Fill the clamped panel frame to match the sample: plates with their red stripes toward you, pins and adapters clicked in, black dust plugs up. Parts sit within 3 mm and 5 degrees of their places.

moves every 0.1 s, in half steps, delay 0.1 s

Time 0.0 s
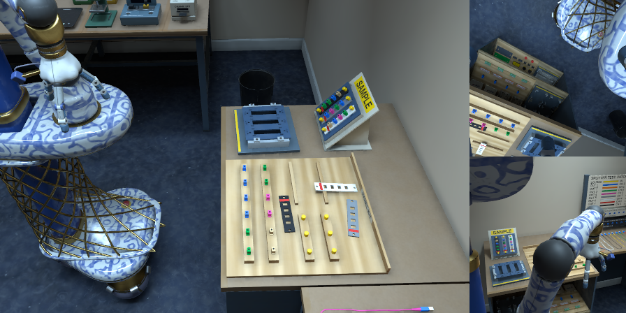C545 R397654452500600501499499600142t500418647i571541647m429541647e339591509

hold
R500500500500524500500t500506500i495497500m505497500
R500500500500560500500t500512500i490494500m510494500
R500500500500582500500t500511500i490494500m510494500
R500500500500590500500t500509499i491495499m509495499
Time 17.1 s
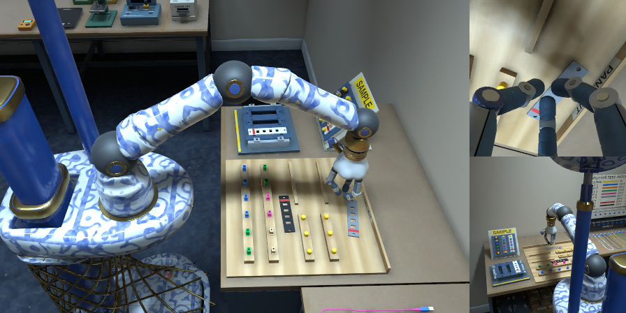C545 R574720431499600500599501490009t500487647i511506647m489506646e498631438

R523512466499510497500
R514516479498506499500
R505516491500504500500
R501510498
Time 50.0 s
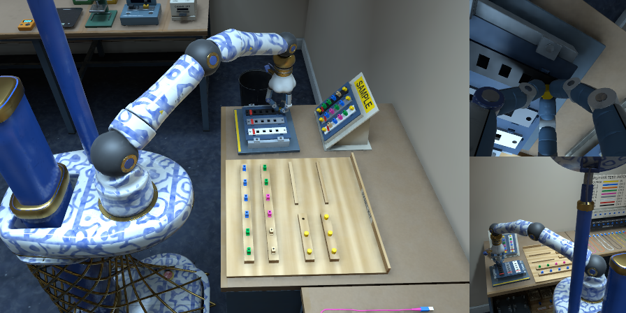C545 R538724534501600500600499499006t500489646i509505646m490506646e477642485

R500492500t500510495i488493493m513491492
R500492500
hold
Ri488493493m512492492
Rt500507496i491495495m509494494
R500496500t500503499i497498499m503498499
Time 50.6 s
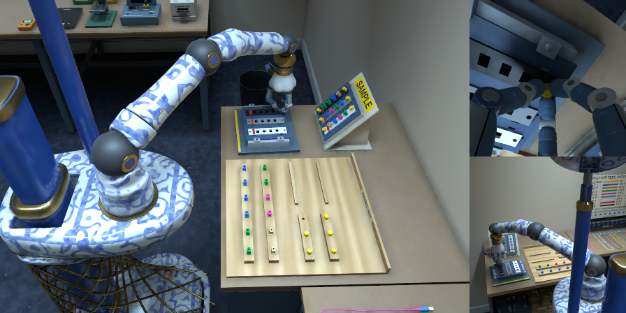C545 R538724534500600500600500499007t500488646i510505646m490506646e476642484

Rt500499500i501500500m499500500
Rt500499500i501501500m499501500
R499494497t500499499i502501499m499501499
R499482497t500498499m498501499
R500470494t500495500i505503500m495503500
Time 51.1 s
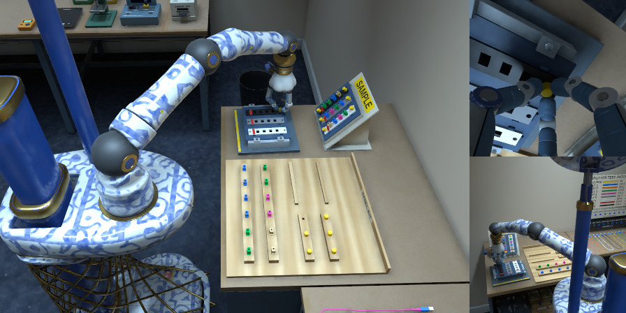C545 R538722534500600500600500499011t500486646i512506646m488507646e476640484

R507472469t500494500i506504500m494503500
R511484438
R516490419m497502500
R518494407
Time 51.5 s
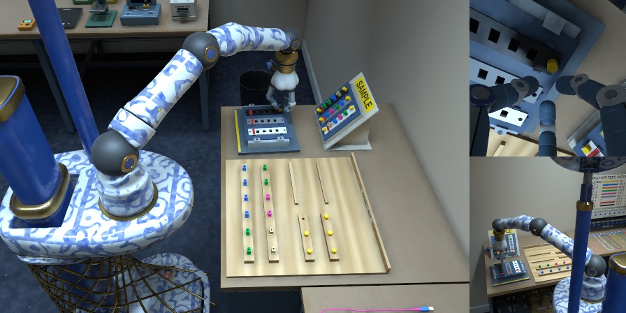C545 R540718525501600500600499499024t500480646i517510646m483510646e476631479

R519498399t500499501i501501501e503456463
R519498399e505464463
R521498399e508470460
R521498399e510474459
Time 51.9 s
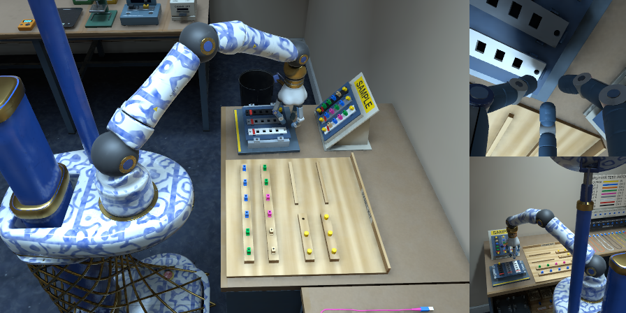C545 R543717506501600500600499499026t500479647i518511647m482511646e476623472

R519500399e512476460
R519500399
R519498399
R519498399
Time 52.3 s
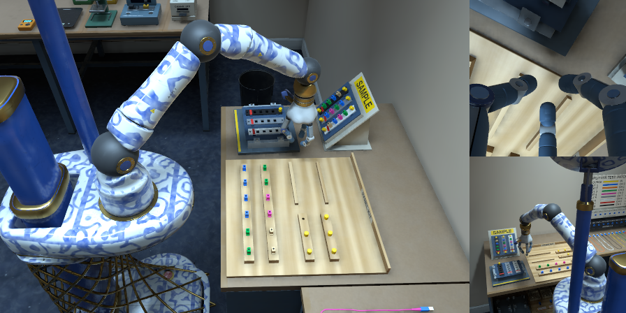C545 R548717483501600500600499499027t500479647i519511647m482511646e478618462

R519500399499500502500
R521500399
R521498399
R519498399
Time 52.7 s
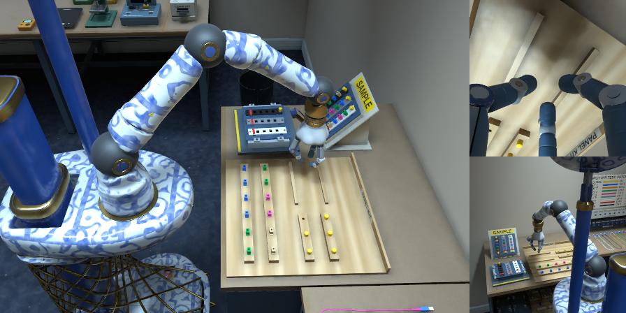C545 R552717461500600500600500499027t500479647i519511647m482511646e482615452

R519500399
R521502399
R519506405
R516512412
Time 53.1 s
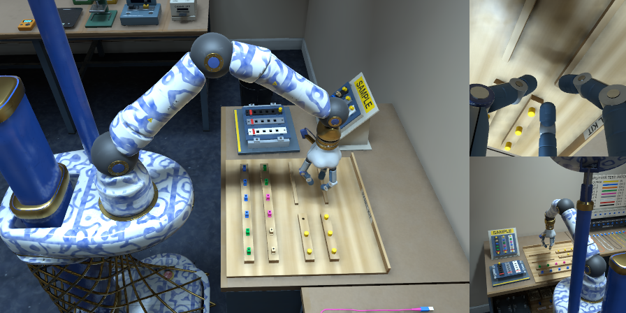C545 R557717438500600500600500499027t500479647i519511647m482511646e486615442

R514524426e521520476
R511532445e521524482
R507538469
R503540486
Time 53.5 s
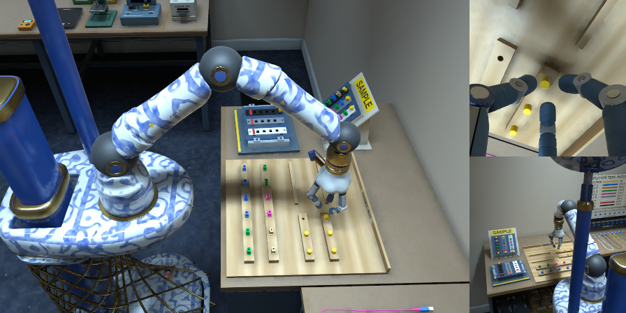C545 R560722422500600500600500500027t500479647i519511647m482511646e491620435

R501532498
R499522502
R498512499
hold
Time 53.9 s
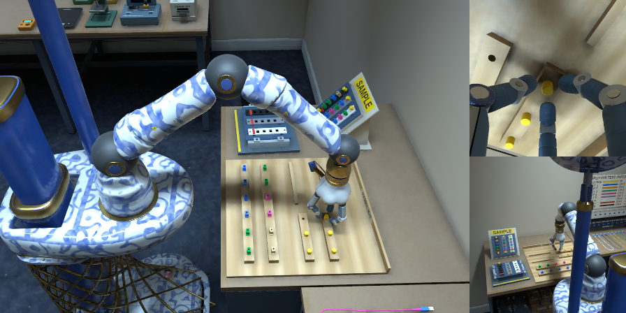C545 R561730421500600500600500499027t500479647i519511647m482511646e493623434

hold
hold
R501498503t500506500i495497500m504498501
hold
R499500502t500506500i495497500m504497500
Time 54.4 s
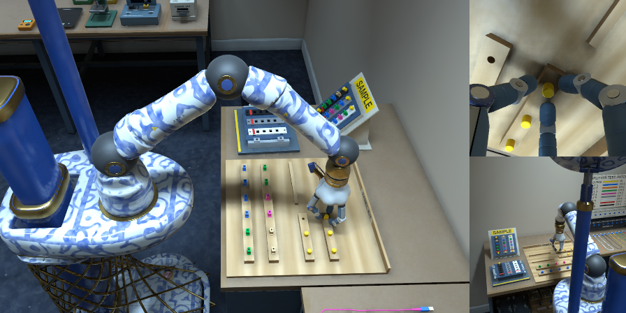C545 R561730421500600500600500499025t500480647i518510647m482510647e493623434

Rt500506499i495497499m506497499
Rt500506500i495497500m506497500
Rt500505500i495497500m505497500
Rt500501500i499499500m501499500
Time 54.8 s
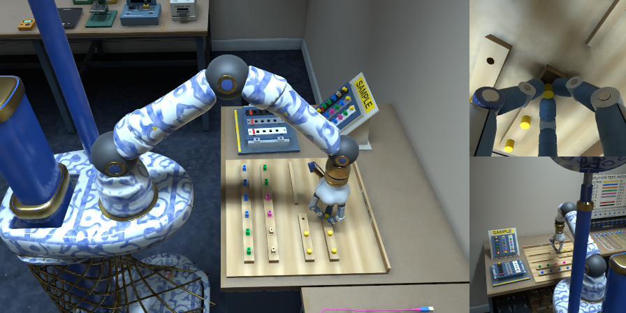C545 R561730421500600500600500499010t500488647i511507647m488507647e493623434

Rt500505497i494497496m507496496
Rt500509494i488493492m512493492
Rt500512493i485491490m516491490
R500496500
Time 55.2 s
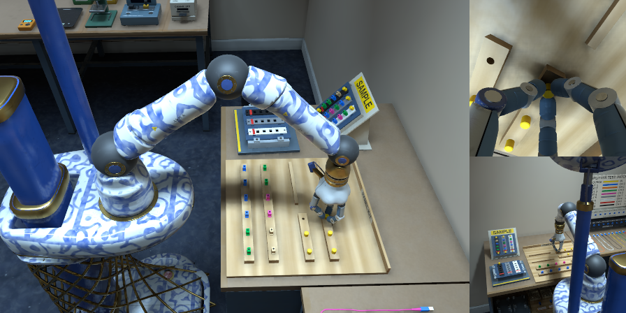C545 R561730421500600500600500499008t500489646i510506646m489507647e493623434

R500482500i486493491m514491491
R499464504
R492448516
R483442534
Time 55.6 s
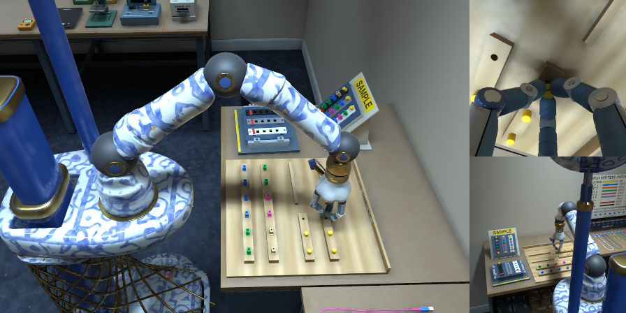C545 R560726421500600500600500499007t500490646i510505646m489506646e492621434

R472452560
R462468582
R456482593
R455492596
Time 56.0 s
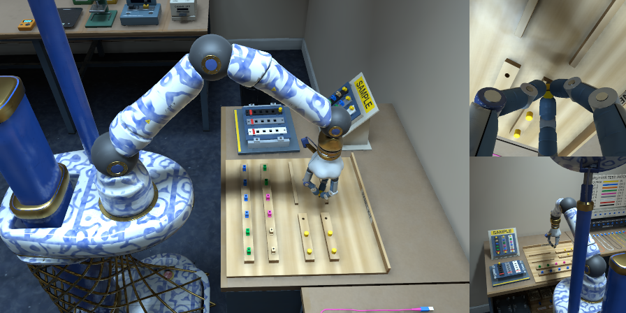C545 R555716434501600500600499499007t500490646i510505646m489506646e484613440

R454498598
R455500596
R455500596
R454500598
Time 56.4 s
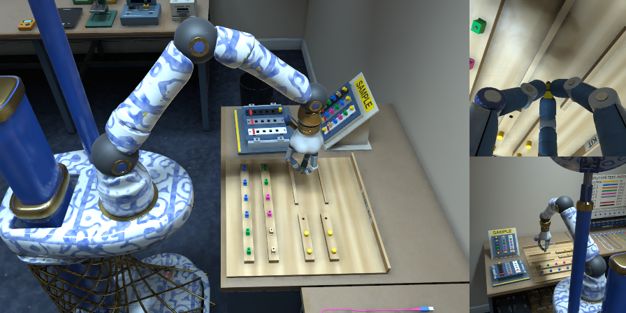C545 R545715455500600500600500499007t500490646i510505646m489506646e476608449

R457500597e469496544
R455500596
R454500598
R455500596
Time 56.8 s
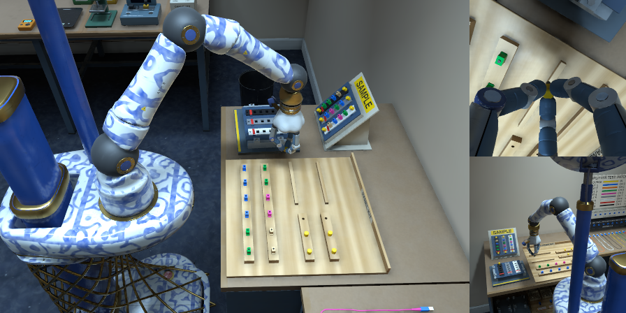C545 R533715480500600500600500499007t500490646i510505646m489506646e467607461

R455500596
R454500598
R454500598
R455500596
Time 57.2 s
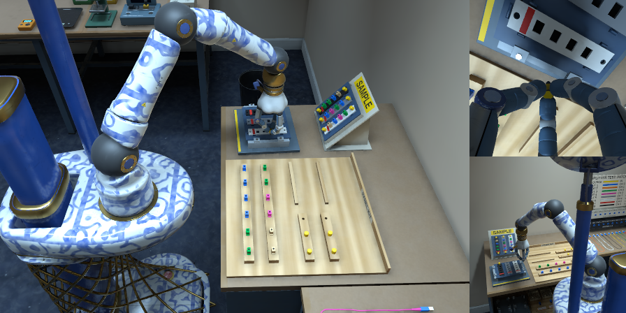C545 R524715499500600500600500499007t500490646i510505646m489506646e463609467

R456500593
R458500587
R464502578
R468504567
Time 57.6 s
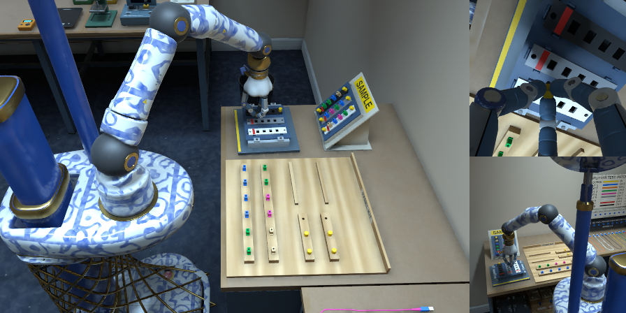C545 R515715519500600499600500499007t500490646i510505646m489506646e459613475

R474506556
R480508544
R489514524
R497516509
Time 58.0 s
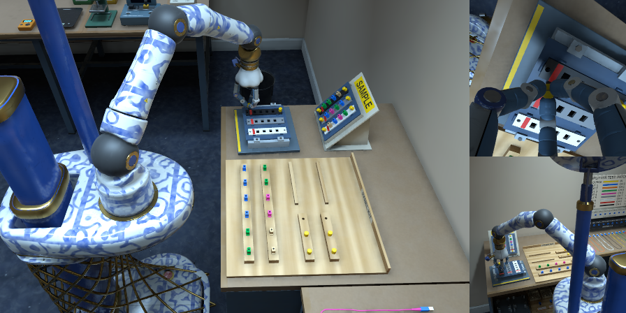C545 R508717533500600499600500499007t500490646i510505646m489506646e457618482

R499510502
hold
Ri486494492m514490490
hold
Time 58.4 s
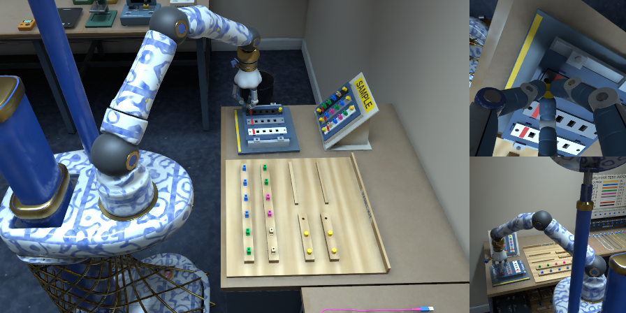C545 R508719533500600500600500499007t500490646i510505646m489506646e457618482

R503500499
R515500495
R528502493
R530502494
